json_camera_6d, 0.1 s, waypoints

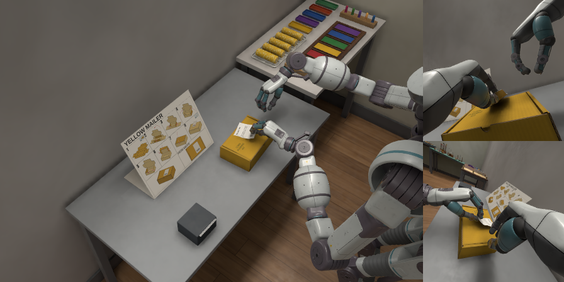R 263 -160 1966, -16 82 56, -87 15 -46, 13, tips 21 41 153, 30 75 154, 6 75 154. L 207 -48 1918, -60 1 80, 61 65 45, 0, tips 22 -50 153, 30 -68 153, 6 -64 154. Base. Camera 1528, 0 -66 -75
{"right": {"position": [0.263, -0.160, 1.966], "rotation": [0.460, 0.559, -0.690, -0.874, 0.147, -0.464], "gripper": 0.013, "thumb": [0.021, 0.041, 0.153], "index": [0.030, 0.075, 0.154], "middle": [0.006, 0.075, 0.154]}, "left": {"position": [0.207, -0.048, 1.918], "rotation": [0.516, -0.759, 0.397, 0.610, 0.651, 0.451], "gripper": 0.000, "thumb": [0.022, -0.050, 0.153], "index": [0.030, -0.068, 0.153], "middle": [0.006, -0.064, 0.154]}, "base": [0.000, 0.000, 0.000]}

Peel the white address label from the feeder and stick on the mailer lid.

{"right": {"position": [0.263, -0.160, 1.966], "rotation": [0.460, 0.558, -0.690, -0.874, 0.147, -0.464], "gripper": 0.013, "thumb": [0.021, 0.042, 0.153], "index": [0.030, 0.075, 0.155], "middle": [0.006, 0.074, 0.154]}, "left": {"position": [0.212, -0.040, 1.922], "rotation": [0.515, -0.759, 0.399, 0.616, 0.651, 0.444], "gripper": 0.000, "thumb": [0.022, -0.057, 0.151], "index": [0.030, -0.063, 0.152], "middle": [0.006, -0.062, 0.153]}, "base": [0.000, 0.000, 0.000]}
